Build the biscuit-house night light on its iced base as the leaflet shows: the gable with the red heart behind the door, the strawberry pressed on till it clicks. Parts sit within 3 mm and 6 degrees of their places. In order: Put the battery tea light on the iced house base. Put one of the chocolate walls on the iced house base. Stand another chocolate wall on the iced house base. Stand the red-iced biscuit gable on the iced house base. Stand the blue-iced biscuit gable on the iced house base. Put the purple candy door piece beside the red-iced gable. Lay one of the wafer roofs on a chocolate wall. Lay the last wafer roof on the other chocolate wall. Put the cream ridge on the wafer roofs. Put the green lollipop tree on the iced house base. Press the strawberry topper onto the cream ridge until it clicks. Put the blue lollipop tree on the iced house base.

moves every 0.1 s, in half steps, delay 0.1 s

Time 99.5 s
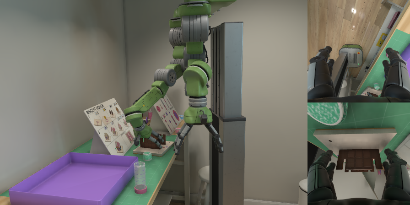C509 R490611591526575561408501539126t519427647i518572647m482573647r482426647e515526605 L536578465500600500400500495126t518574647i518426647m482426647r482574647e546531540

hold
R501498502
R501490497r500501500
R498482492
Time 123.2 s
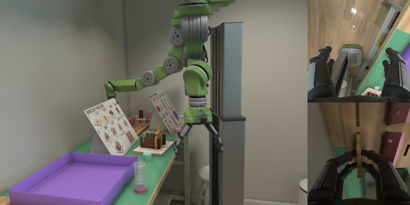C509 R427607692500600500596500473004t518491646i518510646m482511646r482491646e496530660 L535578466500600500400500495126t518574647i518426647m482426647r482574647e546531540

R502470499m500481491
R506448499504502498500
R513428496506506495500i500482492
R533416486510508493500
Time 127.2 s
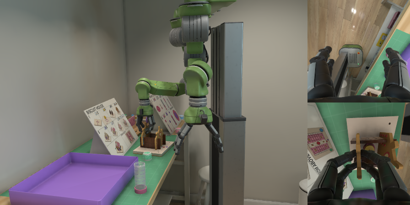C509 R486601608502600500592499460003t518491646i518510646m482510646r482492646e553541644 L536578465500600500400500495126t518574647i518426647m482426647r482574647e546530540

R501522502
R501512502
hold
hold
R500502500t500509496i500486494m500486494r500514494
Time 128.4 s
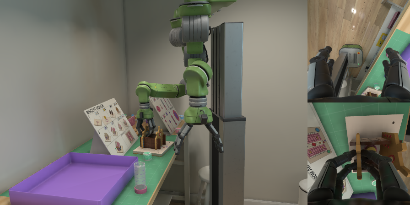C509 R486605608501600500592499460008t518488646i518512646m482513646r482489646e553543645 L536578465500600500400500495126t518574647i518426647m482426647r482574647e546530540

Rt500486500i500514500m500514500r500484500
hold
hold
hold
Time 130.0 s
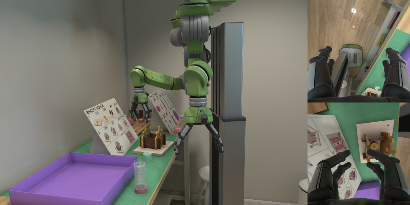C509 R477583616501600500588499452039t518473646i518528646m482528646r482472646e548536641 L536578465500600500400500495126t518574647i518426647m482426647r482574647e546530540

R432478586501520502500
R447476594504520503500
R463474600504522503500
R485474603503522501500
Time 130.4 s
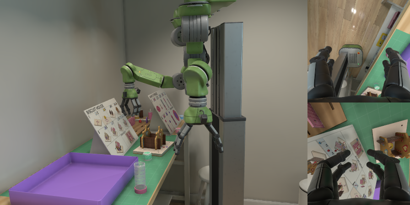C509 R463578634501600499580499440039t518473646i518528646m482528646r482472646e537534638 L535578465500600500400500495126t518574647i518426647m482426647r482574647e546530540

R505476604501522502500
R520482597501522502500
R525494585503522501500
R521510557502516499500
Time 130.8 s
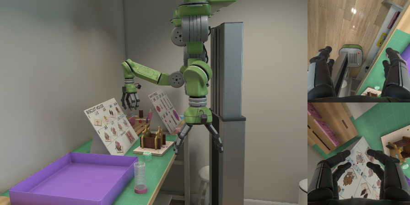C509 R462573656499600499569500428039t518473646i518528646m482528646r482472646e535531640 L536578465500600500400500495126t518574647i518426647m482426647r482574647e546530540

R511518528502510499500e504500500
R504514509e504496498 Le500506500
hold
hold
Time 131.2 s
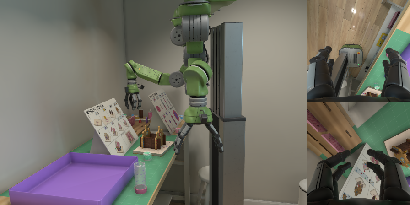C509 R465576664500600499563500422039t518473646i518528646m482528646r482472646e536531640 L536578466500600500400500495126t518574647i518426647m482426647r482574647e546530540

hold
hold
R501500502 B496509500
B490522501
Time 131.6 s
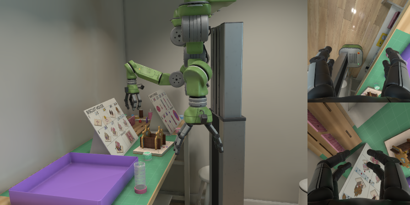C509 R465576663500600500563500422039t518473646i518528646m482528646r482472646e536531640 L536578465500600500400500495126t518574647i518426647m482426647r482574647e546531540

B485535501
B483539501
B484536501
B489525501
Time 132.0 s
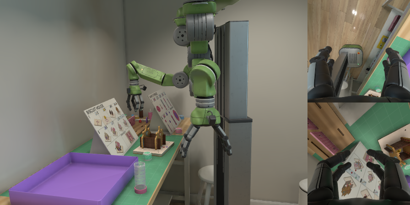C509 R470576652500600500563500423039t518473646i518528646m482528646r482472646e543531628 L542578454500600500400500495126t518574647i518426647m482426647r482574647e552531527

hold
hold
hold
hold
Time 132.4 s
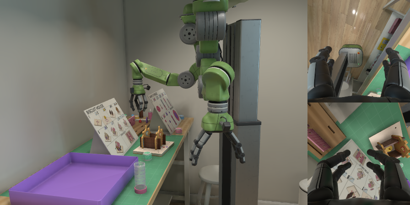C509 R475575643499600501564501423039t518473646i518528646m482528646r482472646e545531622 L546578445499600501400499495126t518574647i518426647m482426647r482574647e555530522

hold
hold
hold
hold
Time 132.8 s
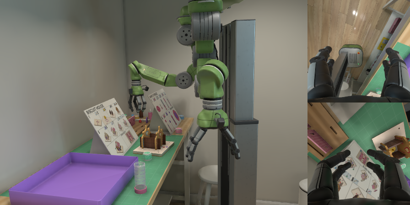C509 R473576646500600500563500423039t518473646i518528646m482528646r482472646e545531622 L545578448500600500400500495126t518574647i518426647m482426647r482574647e555531522

hold
hold
R496502520499504498500
R496502529499508498500
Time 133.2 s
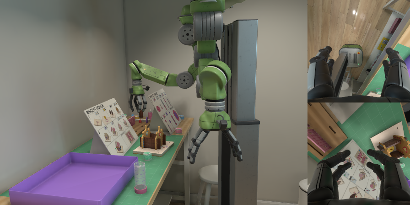C509 R474576645500600500563500423039t518473646i518528646m482528646r482472646e545531622 L545578447500600500400500495126t518574647i518426647m482426647r482574647e555531522

R493502550501514497500
R489502574502520495500
R485504594503524492500
R483508603503526492500
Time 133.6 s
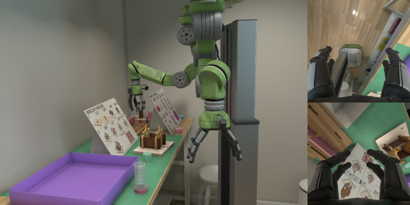C509 R472577655503600500555498417039t518473646i518528646m482528646r482472646e539530625 L545578447500600500400500495126t518574647i518426647m482426647r482574647e555531522

R483512608504528494500
R486516611504530494500
R492522608505528496500
R496528604505528497500
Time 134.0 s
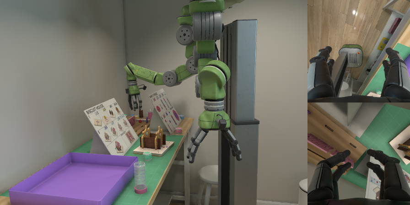C509 R468579678509600500537496407039t518473646i518528646m482528646r482472646e526529636 L545578447500600500400500495126t518574647i518426647m482426647r482574647e555531522

R501536601506528499500
R505540599506528499500
R511542599506528499500
R516544599507528501500
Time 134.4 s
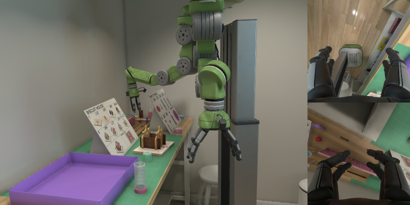C509 R468587700511599500517498402039t518473646i518528646m482528646r482472646e518529649 L545578447500600500400500495126t518574647i518426647m482426647r482574647e555531522

R526542596506528504500
R536538594507528506500
R547534590506528508500
R556534584505526511500
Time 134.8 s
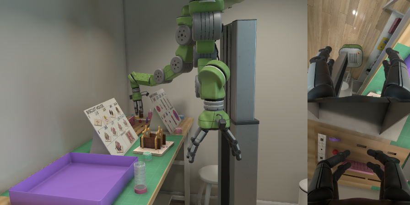C509 R473596721511599500497500400039t518473646i518528646m482528646r482472646e516527662 L545578447500600500400500495126t518574647i518426647m482426647r482574647e555531522

R558534572503524512500
R555536560502522513500
R541530540501516511500
R526520521500510509500
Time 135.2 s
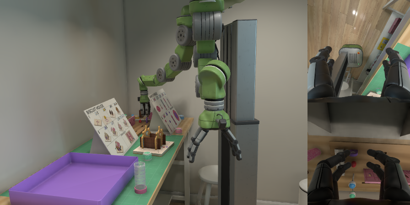C509 R484604737504600499479500402039t518473646i518528646m482528646r482472646e520526672 L545578447500600500400500495126t518574647i518426647m482426647r482574647e555531522

R512510506
hold
R501498497
hold
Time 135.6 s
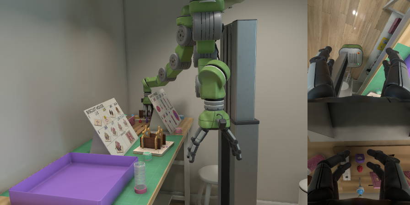C509 R487607740500600499474499403039t518473646i518528646m482528646r482472646e522526674 L545578447500600500400500495126t518574647i518426647m482426647r482574647e555531521

R502498499
hold
hold
R503496496
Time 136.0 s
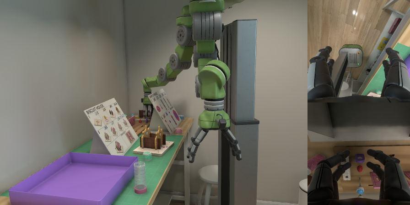C509 R487607740500600499474499403039t518473646i518528646m482528646r482472646e522526674 L545578447500600500400500495126t518574647i518426647m482426647r482574647e555531522

hold
hold
hold
R505504496
R507510492502502499500
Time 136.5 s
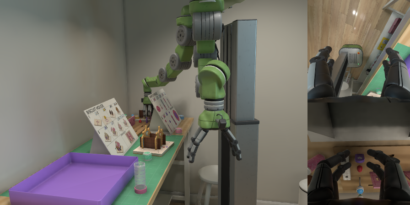C509 R488607740500600499474499403039t518473646i518528646m482528646r482472646e523526674 L545578447500600500400500495126t518574647i518426647m482426647r482574647e555531522

R509518491
R508522494
R505520497
R503516496
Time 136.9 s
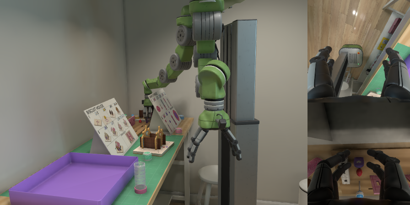C509 R489611739500600500474500404039t518473646i518528646m482528646r482472646e523528673 L545578447500600500400500495126t518574647i518426647m482426647r482574647e555531522

R501508497
hold
hold
hold
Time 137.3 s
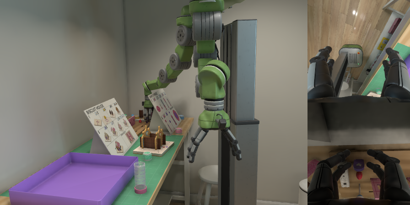C509 R489613739500600500474500404039t518473646i518528646m482528646r482472646e523527673 L545578447500600500400500495126t518574647i518426647m482426647r482574647e555531522

Rm500497501r500503501
hold
Rm500497501r500503501
Rm500497501r500503501
Rm500497501r500503501
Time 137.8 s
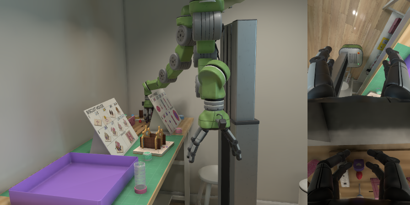C509 R489613739500600500474500404039t518473646i518528646m482525647r482474648e523528673 L545578447500600500400500495126t518574647i518426647m482426647r482574647e555531522

Rt500499501m500497501r500503501
Rm500496501r500504501
Rm500496500r500505500
Rm500495500r500506500
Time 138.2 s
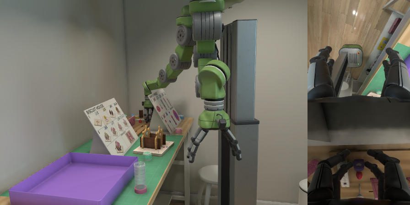C509 R489613739500600500474500404040t518472647i518528646m482522649r482478649e523528673 L545578447500600500400500495126t518574647i518426647m482426647r482574647e555531522

Rm500494500r500507499
Rm500494499
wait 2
R502486499
R501472497
R498462490500500491500
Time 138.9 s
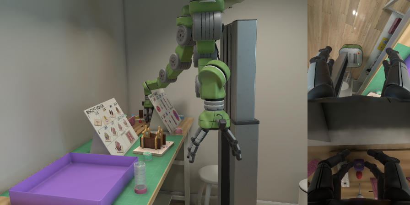C509 R489612739500600500474500404040t518472647i518528646m482521649r482479649e523528673 L545578447500600500400500495126t518574647i518426647m482426647r482574647e555531522

R491460476500500480500
R475460448499500474500
R459464418498502472500
R452472399500502476500
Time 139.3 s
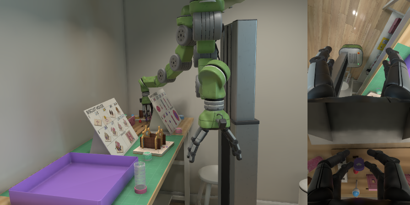C509 R487604733511599500474503404040t518472647i518528646m482521649r482479649e520527669 L545578447500600500400500495126t518574647i518426647m482426647r482574647e555531522

R452478394502502481500
R456484393504502485500e481506441 Le500502500
R458484394503502488500
R466482390505502491500
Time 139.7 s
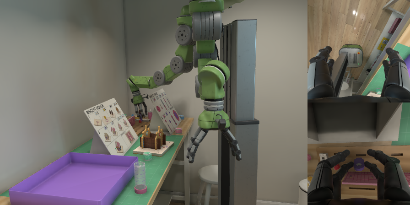C509 R476599712525597502473509404040t518472647i518528646m482521649r482479649e515530656 L545578447500600500400500495126t518574647i518426647m482426647r482574647e555531522

R471482388506502493500
R482480387507502497500
R492478386508502498500
R503478386509502500500
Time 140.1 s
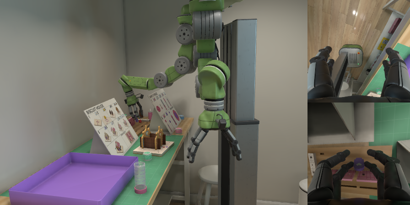C509 R470595689530595507472515405040t518472647i518528646m482521649r482479649e516532643 L545578447500600500400500495126t518574647i518426647m482426647r482574647e555531522

R510476387511500504500
R513478388512500506500
R515478387511502504500
R515478387509500505500
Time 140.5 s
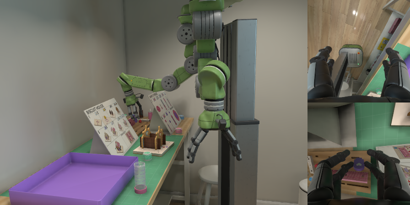C509 R471590665527595515471523407040t518472647i518528646m482521649r482479649e526536629 L545578447500600500400500495126t518574647i518426647m482426647r482574647e555531522

R515478387507500506500
R522478392505500506500
R534476395502500508500
R550474401498500510500
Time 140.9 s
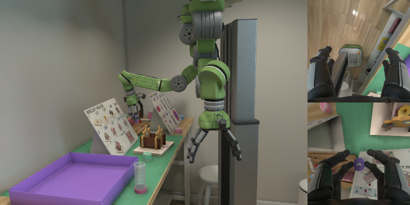C509 R474585641522595522470528409040t518472647i518528646m482521649r482479649e536536621 L545578447500600500400500495126t518574647i518426647m482426647r482574647e555531522

R563474408494502510500
R573472417488502512500
R578472421485502511500
R582472426485502511500
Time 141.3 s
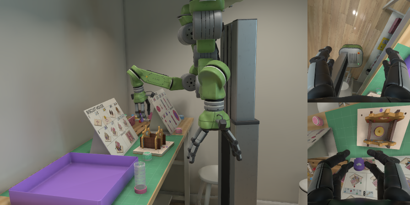C509 R486580621513597519468522408040t518472647i518528646m482521649r482479649e552535620 L545578447500600500400500495126t518574647i518426647m482426647r482574647e555531522

R586476428484502512500
R589484431481502511500
R588496434480502509500
R584526440483502506500e551514566
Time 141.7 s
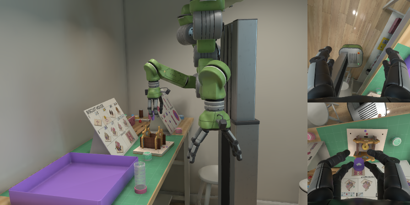C509 R503574605503600508465509407040t518472647i518528646m482521649r482479649e569536628 L545578447500600500400500495126t518574647i518426647m482426647r482574647e555531521

R573556448486504504500e541502572
R551584463489504501500e520496542 Le500496500
R531600481492504497500
R513602494494504496500
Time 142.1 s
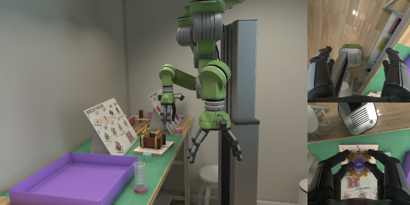C509 R518585594499600500463500407040t518472647i518528646m482521649r482479649e577538641 L545578447500600500400500495126t518574647i518426647m482426647r482574647e555531521

R501594502497502495500
R497570504
R497544504498502496500
R497520504
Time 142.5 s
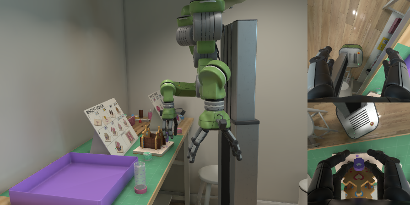C509 R519604594503600498461500408040t518472647i518528646m482521649r482479649e578542642 L545578447500600500400500495126t518574647i518426647m482426647r482574647e555531522

R499506503500500500500
hold
hold
hold
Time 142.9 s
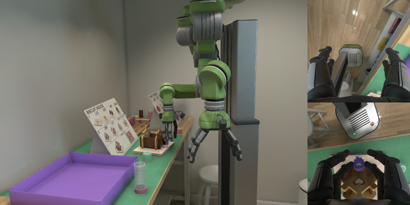C509 R519607594504600498461500408040t518472647i518528646m482521649r482479649e579542641 L545578447500600500400500495126t518574647i518426647m482426647r482574647e555531522

hold
hold
R499502503
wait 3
R495506503
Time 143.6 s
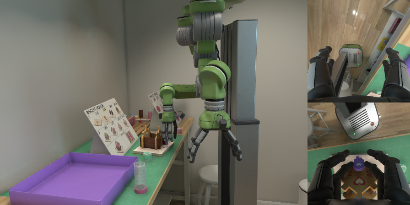C509 R519607594503600498461500408040t518472647i518528646m482521649r482479649e579542641 L545578447500600500400500495126t518574647i518426647m482426647r482574647e555531522

R489514505499498498500
R489518505
R493516503
hold
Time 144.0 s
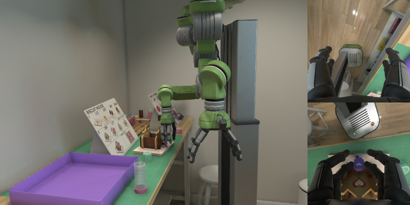C509 R517610595505600498462500408040t518472647i518528646m482521649r482479649e579543639 L545578447500600500400500495126t518574647i518426647m482426647r482574647e555531522

R500502500
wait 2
Rm500496499r500505499
Rm500499500r500502500
Rm500501500r500499500
Rt500498500i500502500m500501500r500499500
Rt500497500i500503500m500502500r500498500
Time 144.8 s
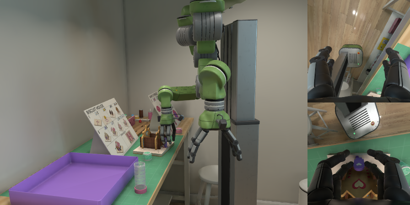C509 R517610595504600498462500408040t518472647i518528646m482523650r482478650e578543639 L545578447500600500400500495126t518574647i518426647m482426647r482574647e555531522

Rm500502500r500498500
Rt500499500i500501500m500502499r500498499
Rt500503500i500498500m500504498r500496498
Rt500504500i500497500m500504498r500495498e504508503
